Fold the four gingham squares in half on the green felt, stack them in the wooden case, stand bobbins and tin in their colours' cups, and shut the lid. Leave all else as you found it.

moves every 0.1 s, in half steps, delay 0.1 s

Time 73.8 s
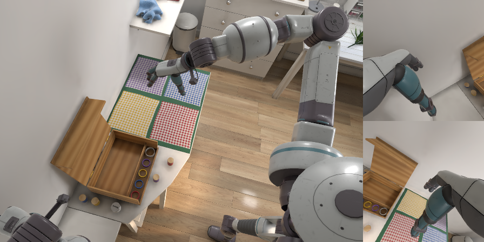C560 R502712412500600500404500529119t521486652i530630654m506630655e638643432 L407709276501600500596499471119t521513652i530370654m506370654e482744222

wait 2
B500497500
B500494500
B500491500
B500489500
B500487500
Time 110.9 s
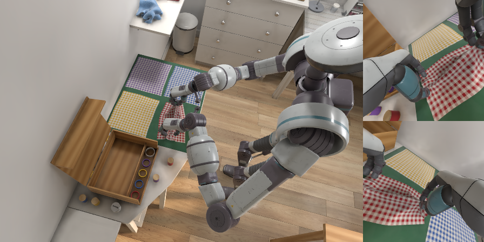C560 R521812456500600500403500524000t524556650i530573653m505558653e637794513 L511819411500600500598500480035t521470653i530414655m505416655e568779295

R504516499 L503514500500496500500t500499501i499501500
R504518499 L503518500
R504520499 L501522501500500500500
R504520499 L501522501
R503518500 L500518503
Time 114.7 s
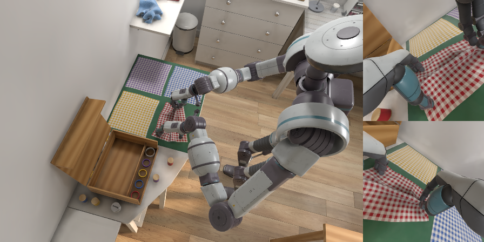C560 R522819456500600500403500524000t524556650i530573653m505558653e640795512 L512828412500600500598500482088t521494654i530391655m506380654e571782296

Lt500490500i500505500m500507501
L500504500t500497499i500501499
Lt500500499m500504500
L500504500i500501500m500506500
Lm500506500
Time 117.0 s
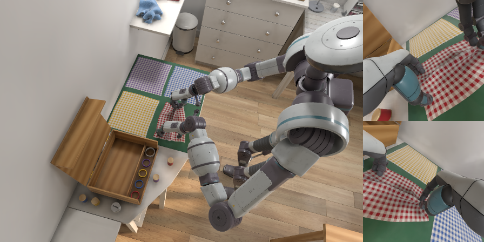C560 R522819456500600500403500524000t524556650i530573653m505558653e640795512 L512828412500600500598500482082t521492654i530392656m506388654e571782295

Lt500519497i500482497m500480499
Lm500484498
Lt500506499m500489499
Lm500493500
L500502500
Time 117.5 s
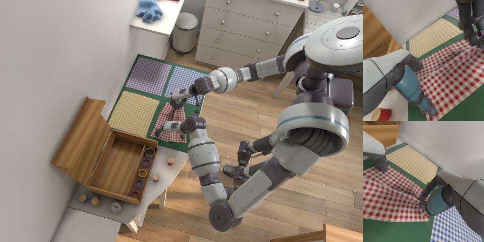C560 R522819456500600500403500524000t524556650i530573653m505558653e640795512 L512828412500600500598500482119t521514652i530371653m506366654e571782295

Lm500498500
Lm500501500
Lm500502500
Lm500503500
Lm500503501
Lm500504501
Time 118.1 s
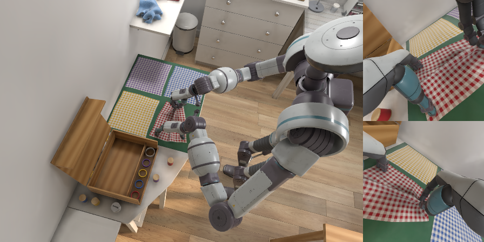C560 R522819456500600500403500524000t524556650i530573653m505558653e640795512 L512828412499600500598501482119t521514652i530371653m506367654e571782295

Lm500505501
Lm500506501
Lm500506501
Lm500506501
Lm500506501
hold
Lm500505501
Lm500505501
hold
Lm500505501
hold
hold
hold
hold
hold
hold
hold
hold
hold
hold
hold
hold
hold
hold
hold
hold
hold
hold
hold
hold
hold
hold
hold
hold
hold
hold
hold
hold
Lm500504501
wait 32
L500494500499498499500
L500488503500496497500
L499482504500494497500m500502500
L497482503m500498499
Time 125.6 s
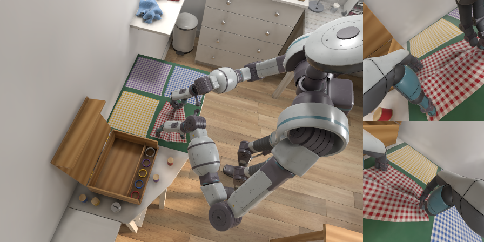C560 R522819456500600500403500524000t524556650i530573653m505558653e640795512 L512826412500600500599500483119t521514652i530371653m506373655e571782297

L499488501m500497499
Lm500497499
Lm500498500
hold
L500500500
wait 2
L500498500t500494501i500505501m500501500
Lt500491501i500509501m500505500
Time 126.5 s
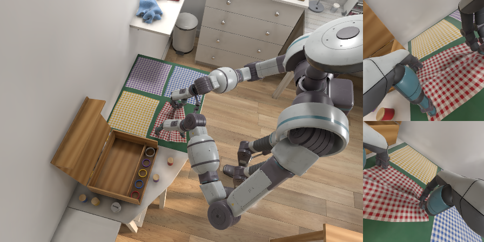C560 R522819456500600500403500524000t524556650i530573653m505558653e640795512 L512824412500600500599500485119t521513652i530372654m506370654e570782297

L500496500t500488501i500511501m500508500
Lt500489500i500511500m500511500
L500496500500498500500t500489500i500510500m500511500
Lt500489500i500511500m500511500
Lt500489500i500511500m500511500
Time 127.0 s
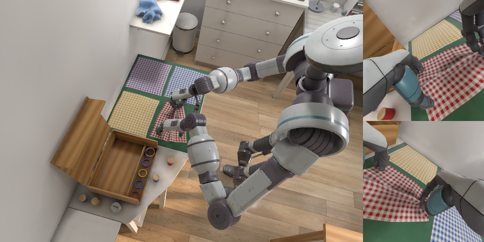C560 R522819456500600500403501524000t524556650i530573653m505558653e640795512 L512823412500600500599500485087t522495653i529389654m506385654e570782297

L499498501t500489500i500511500m500511500
Lt500489500i500511500m500511500
L499498501t500489500i500510500m500511500
Li500505500m500511500
L500498503t500498500i500504500m500505500
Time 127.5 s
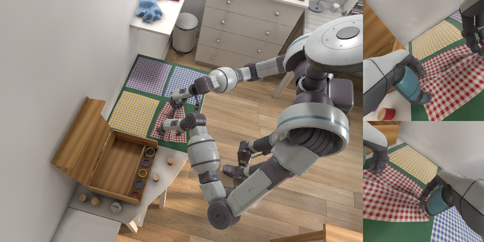C560 R522819456501600500403501524000t524556650i530573653m505558653e640795512 L511823412500600500599500485055t522479653i529405655m506402655e570782298

Lt500499500m500505500
R500502500501502501500 Lt500498500i500504500m500501500
Lt500501500i501500500m500501500
L499498501t500499500i500501500m500501500
Li500499500
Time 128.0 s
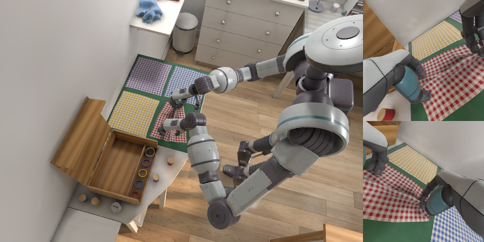C560 R522819456500600499403500524000t524556650i530573653m505558653e641795512 L511823413500600500599500485051t522478653i530408655m506405654e570782298

Li500499500
hold
L499500501
hold
L499502501
L500508503
L499514504
L499518504
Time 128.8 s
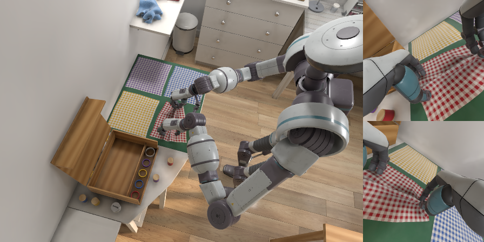C560 R522819456500600499403500524000t524556650i530573653m505558653e641795512 L511824413500600501599500485050t522477653i530407655m506406654e570782298

L499516501
L500512503
L500504500500500500500
L500500500
hold
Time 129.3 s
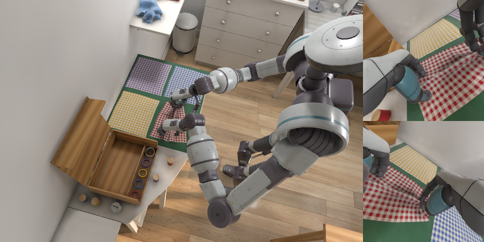C560 R522819456500600500403500524000t524556650i530573653m505558653e641795512 L511826414501600500599499485050t522477653i530407655m506406654e570783299

hold
L500504500
L500506500
L500508500
L500508500
L500508500
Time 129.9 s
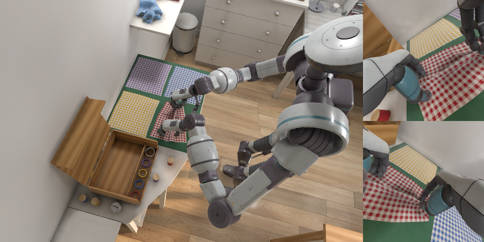C560 R522819456500600500403500524000t524556650i530573653m505558653e641795512 L511827414501600500599500485050t522477653i530407655m506406654e571783299

L500508500
hold
R500500500
hold
hold
hold
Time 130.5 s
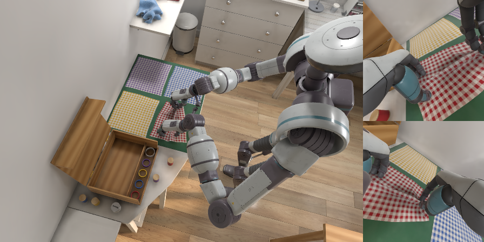C560 R522819456500600500403500524000t524556650i530573653m505558653e641795512 L511828414500600500599500485050t521477653i530407655m506407654e571784299

Lt499500500
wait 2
Lt500497500i500503500m500503500
Lt500495500i500505500m500504500
L501506499
Li500505500m500505500
Lt500495500i500505500m500504500
Lt500495500i500505500m500504500
L500508500t500495500i500505500m500504500
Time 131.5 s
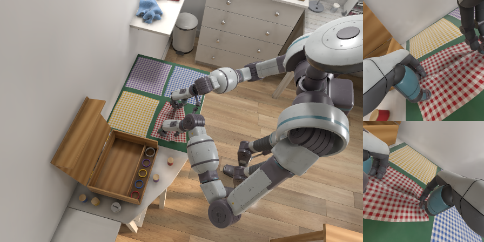C560 R522819456500600500403500524000t524556650i530573653m505558653e641795512 L511828414501600500599500485041t521474654i530413655m506413654e571784299

Lt500494500i500506500m500504500
Lt500494500i500506500m500504501
L499506499t500493499i500506499m500504500
Lt500493499i500507499m500505500
Lt500493500i500506500m500506500
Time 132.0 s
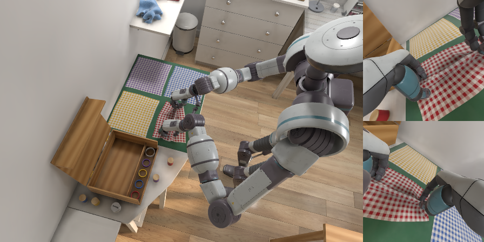C560 R522819456500600500403500524000t524556650i530573653m505558653e641795512 L511828414501600500599499485028t521469653i530421654m506419655e571784299

L501508499
Lt500495500i500504500m500505500
Lt500493500i500506500m500506500
L499506499t500492500m500506500
Li500505500m500506500
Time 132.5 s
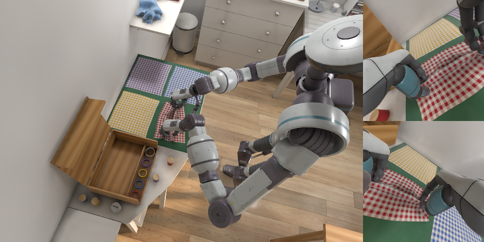C560 R522819456500600500403500524000t524556650i530573653m505558653e641795512 L511827414501600500599499485016t521465654i530428655m506427655e571784299

L497508497t500490499i500506500m500506500
Lt501489499i500506500m500506500
Li500507500m500506500
L499508499t500489498i500508498m500506499
Lt500492498i500506498m500501499
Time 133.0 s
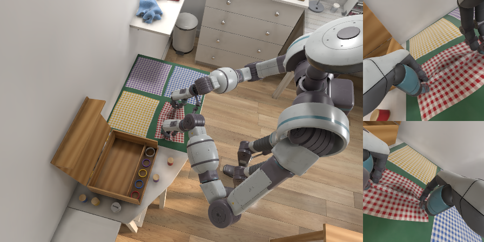C560 R522819456500600500403500524000t524556650i530573653m505558653e641795512 L511827414501600500599499485005t521460655i530432656m506436655e571784299

Lt501488497i500508497m500502499
L499506499t501485496i499510497m500502499
hold
hold
L499508499
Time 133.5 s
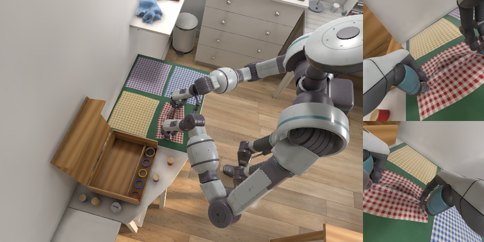C560 R522819456500600500403500524000t524556650i530573653m505558653e641795512 L511827414501600500599499485001t521457654i530434656m506437654e571784299

hold
hold
hold
hold
hold
L499506499
hold
hold
L499508499
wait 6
L499502499
L499504499
